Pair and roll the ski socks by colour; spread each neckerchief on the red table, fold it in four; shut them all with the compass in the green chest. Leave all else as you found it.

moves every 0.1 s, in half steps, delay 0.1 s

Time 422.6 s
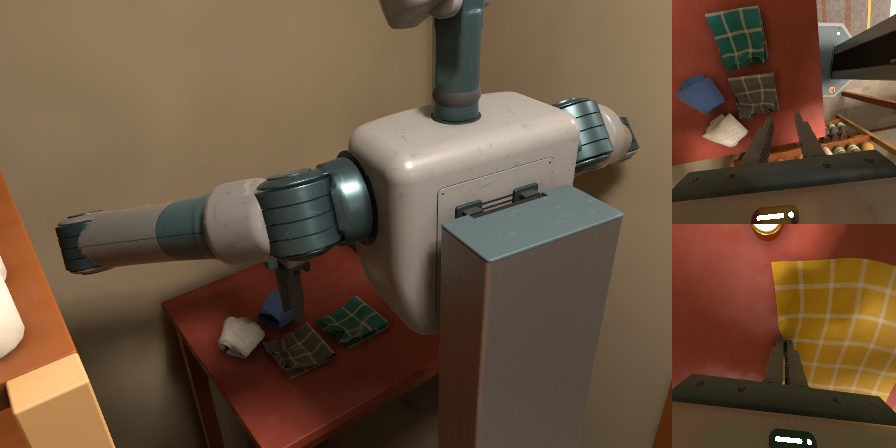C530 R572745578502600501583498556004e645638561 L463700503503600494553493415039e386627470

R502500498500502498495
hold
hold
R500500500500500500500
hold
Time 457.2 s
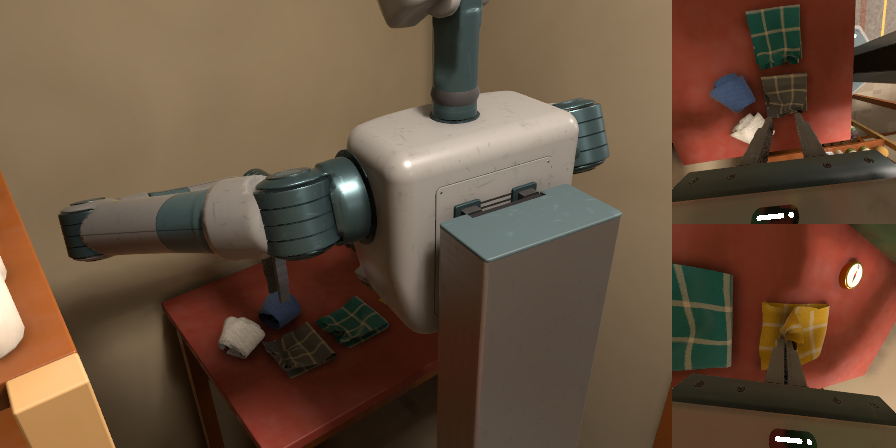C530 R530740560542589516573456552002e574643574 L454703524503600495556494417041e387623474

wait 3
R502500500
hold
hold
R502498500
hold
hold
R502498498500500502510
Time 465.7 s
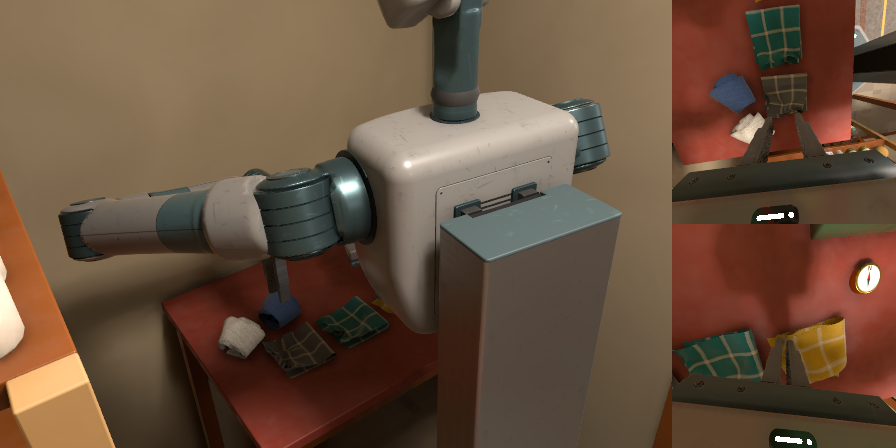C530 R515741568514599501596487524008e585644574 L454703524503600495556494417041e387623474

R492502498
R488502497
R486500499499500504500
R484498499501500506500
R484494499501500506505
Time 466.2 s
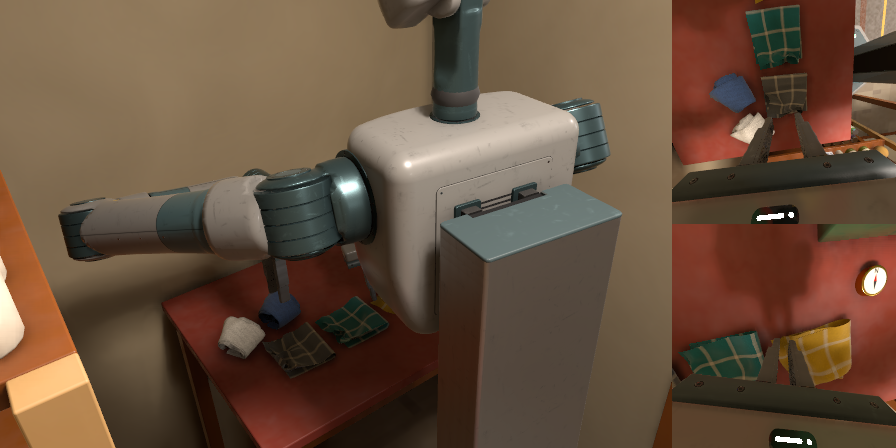C530 R512741568513599501596487524015e582644574 L454703524503600495556494417041e387623474

R490486498501498506500
R497476497499494506503
R500458498497490505500
R502444498497486505504e519466516
R502430498497482505500e518456520
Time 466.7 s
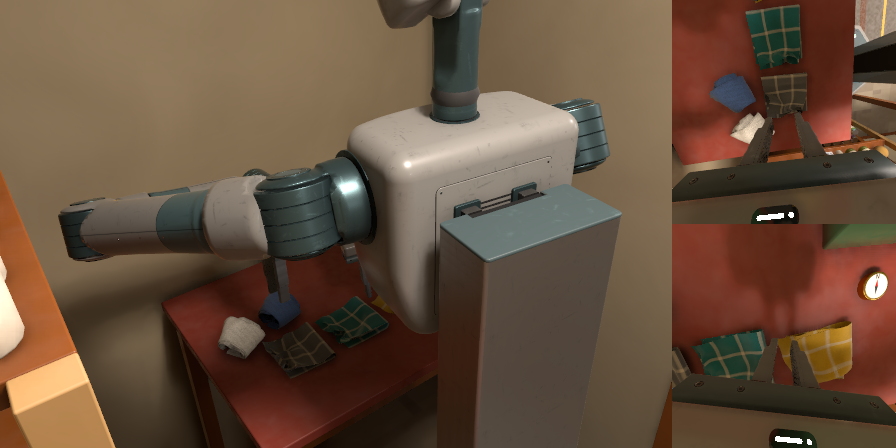C530 R510737568509600500596491527028e584643575 L454703524503600495556494417041e387623474

R502428498497480505500e518454520
R502432498497482505500
R502444498497486503500
R500462498498490502500
R502480498498494502503
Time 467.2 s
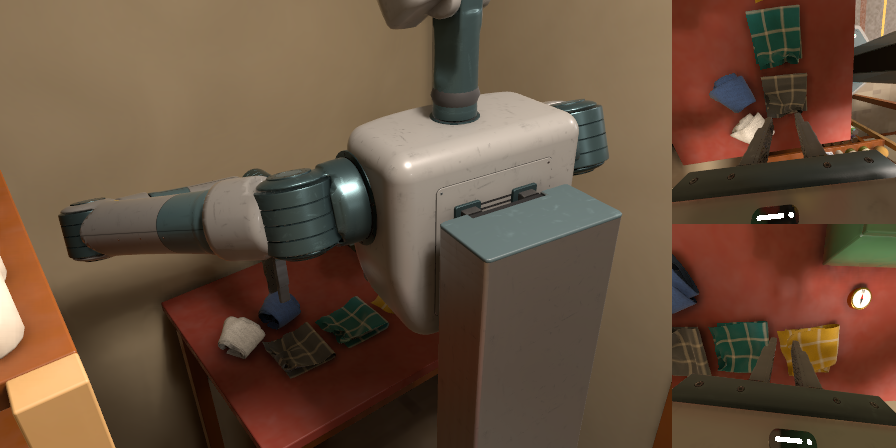C530 R510725568505600500592495538028e588635578 L454703524503600495556494417041e387624474

R500492498500498500500
hold
hold
hold
hold
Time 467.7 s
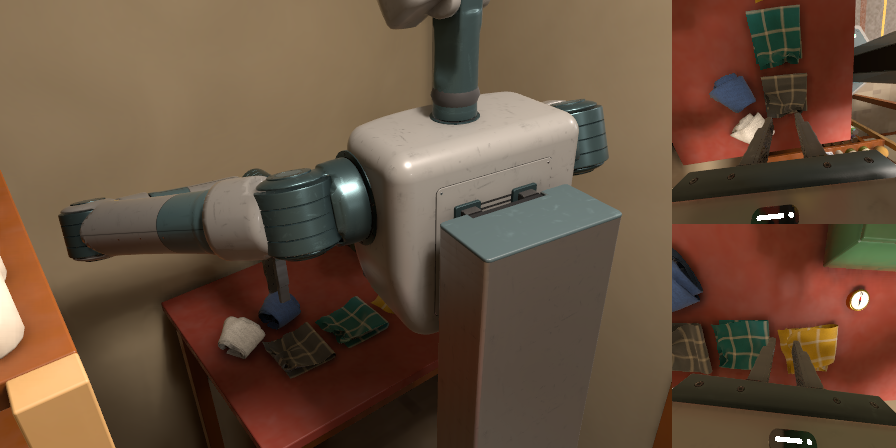C530 R510723567505600499591496541031e588633579 L454703524503600495556494417041e387624474

hold
B503499496
B512496484
B525491469
R505504507 L503500507500500500500 B535487457
B539485451
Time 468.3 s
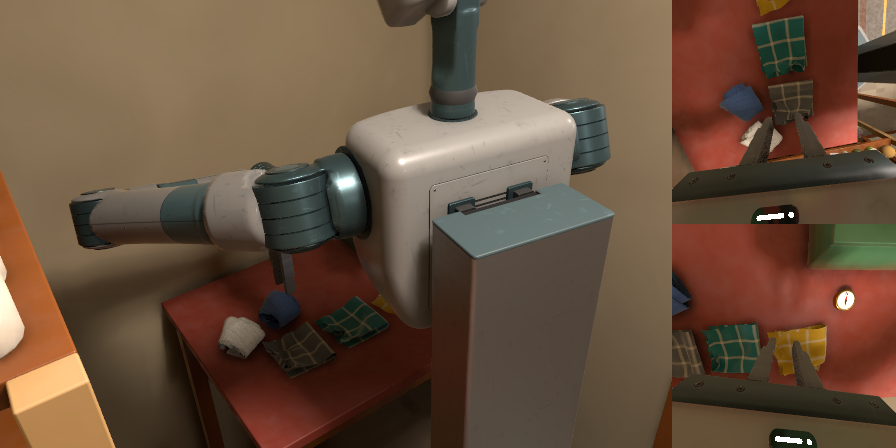C530 R517722575505600500594495535031e593633582 L458702535503600496551495414041e388624486

B538485452
L504496493 B531488461
L501494486 B519493476
hold
hold
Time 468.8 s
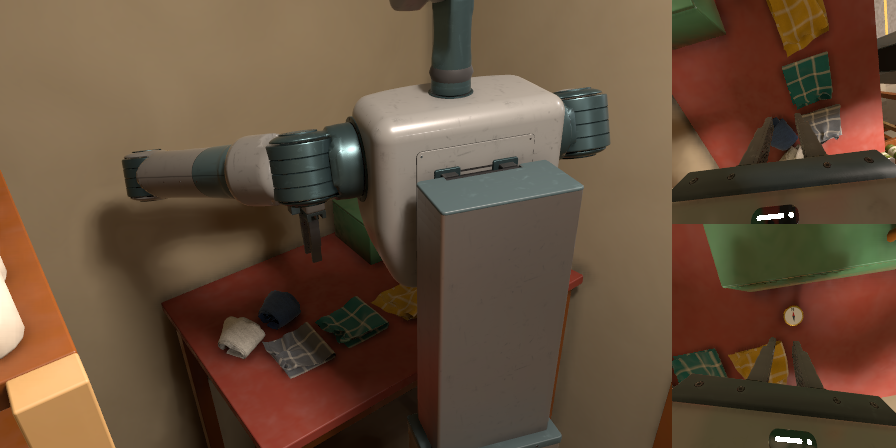C530 R536723596504600498597496522031e614633591 L472703563502600495539494408041e396624525

hold
hold
hold
hold
hold
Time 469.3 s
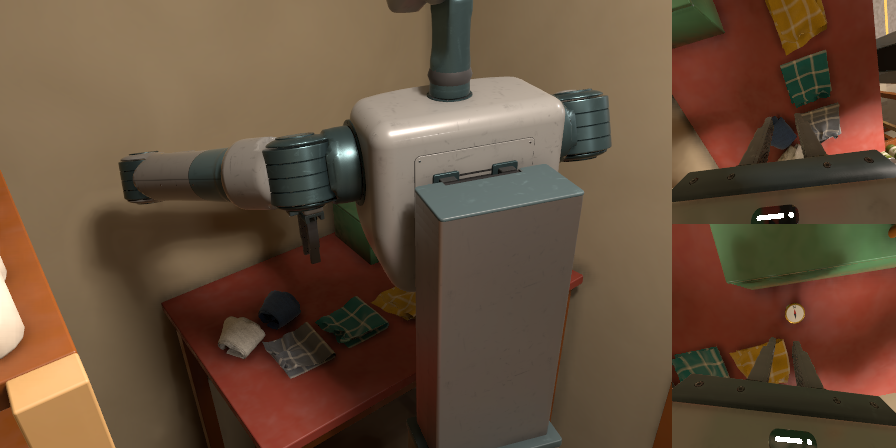C530 R535723594505600498597496522031e614633590 L471703562502600495539495408041e396624525

hold
hold
hold
hold
hold
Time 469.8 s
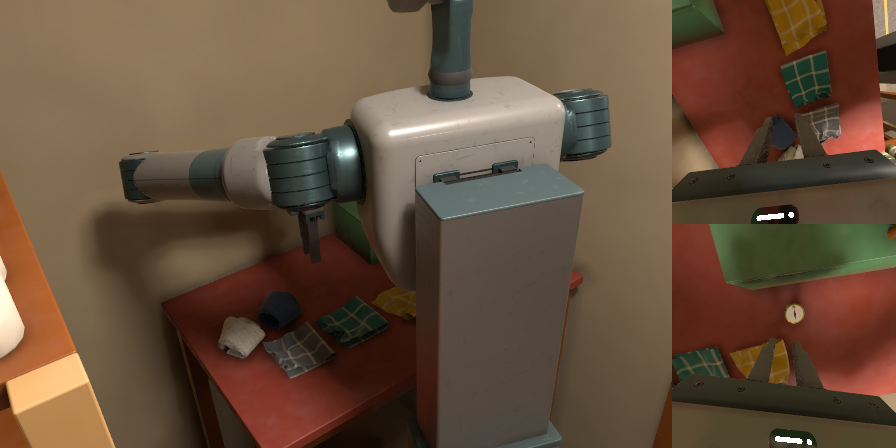C530 R535723594505600498597496523031e614633591 L471703562502600495539495408041e396624525

hold
R503474507500496500503 L505488507507502497497
R505446515502492500507 L509478516514506493493
R507418526502490500500 L513468525521508490500
R508404530502488498504 L518464530523510489495
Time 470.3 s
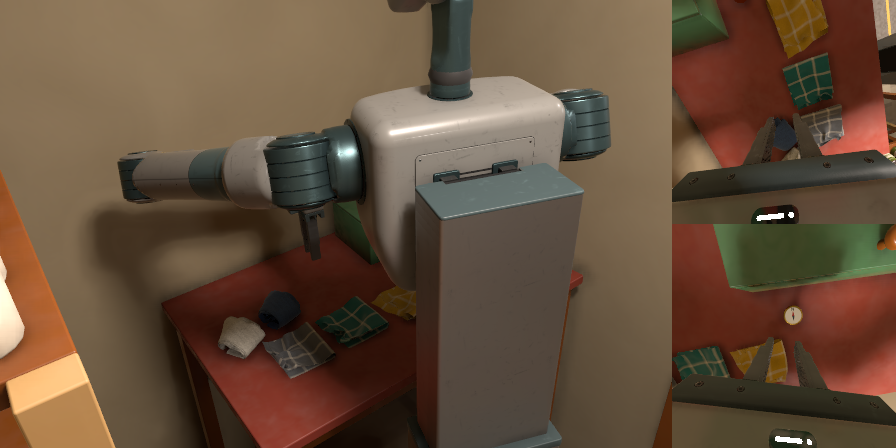C530 R535718596505600499597496525038e614632591 L472701563504600499537498407034e395623524

R507396534502486498500 L519460535525510487500
R508396539502484498503 L520458539527512487496
R510404541502486500500 L522454542532512486500
R511414543502486500500 L521452543534512487495
R514426548500488500500 L523450546534512485500
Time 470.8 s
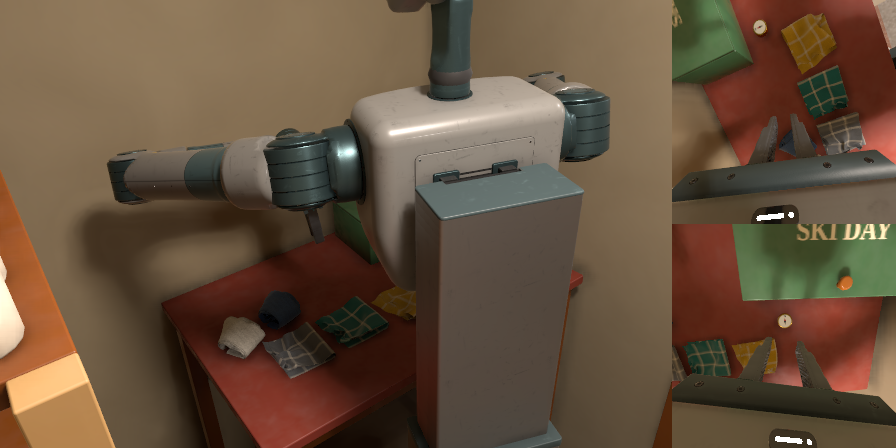C530 R537698604505600501594495534045e617619594 L476693571514598518530513406019e392621521

R517438553500488500500 L525448546536512485495
R519446562500490500500 L525448546536514487500
R522452568500490500503 L525450544536514487495
R527454575500492500500e508468502 L523450544535512489500
R530458578500492502503e508468502 L521452543535510489500
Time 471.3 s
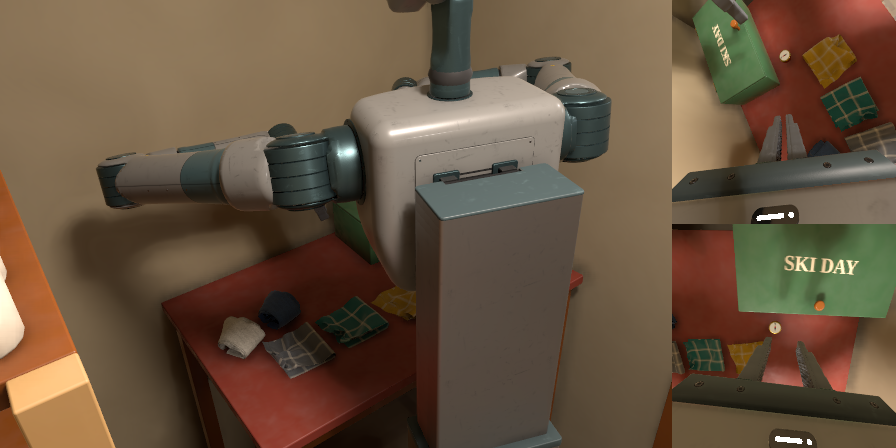C530 R540686616505600501591495542048e619611595 L480683581525589539524533409009e389621516

R532460579502492502500 L522454542533510489500
R533462577502492502500 L520456539533510491491e493504484
R529466574502492502500 L519460535530508492500
R526470569502492500500 L518464530528508494500
R522474558502494500500 L515470526522506494500
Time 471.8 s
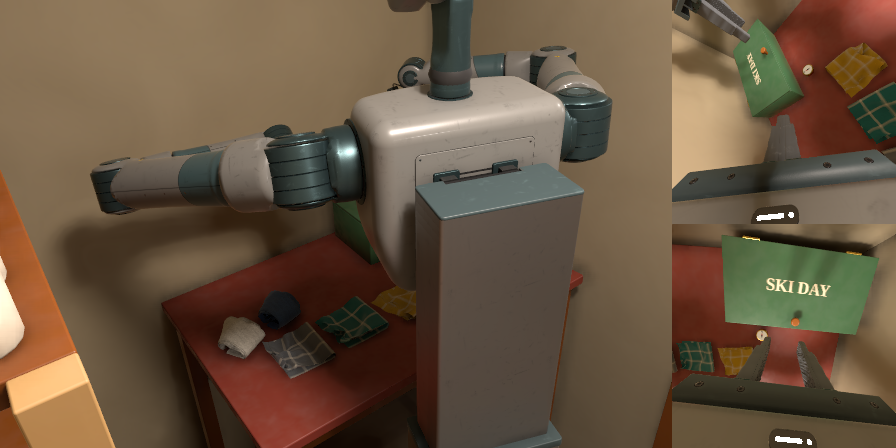C530 R545679631503600501589496546049e621605595 L484675589533577554521550416000e387622512

R518478547502494500500 L512474521520506494500
R514484530 L509480514
hold
hold
hold
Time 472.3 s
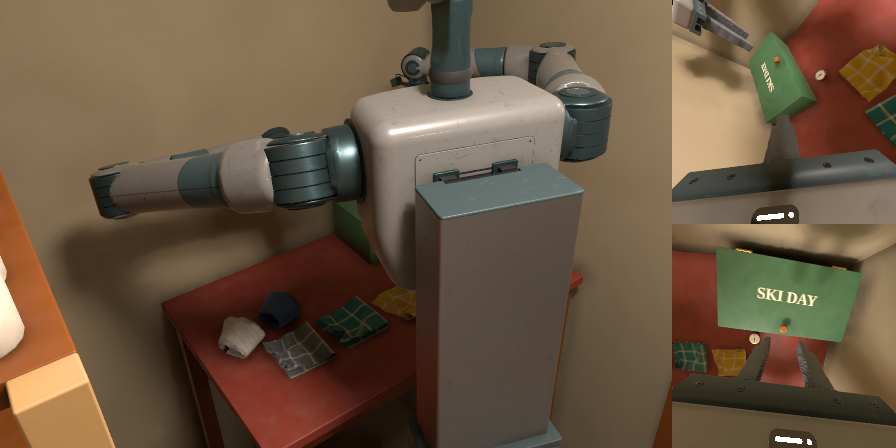C530 R549675640503600502587497550049e620603595 L486670594537569562520559422000e387623510

hold
R500498498
hold
hold
L505500497
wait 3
L500498498
hold
hold
R500508498e494512501 L500508498e501508504
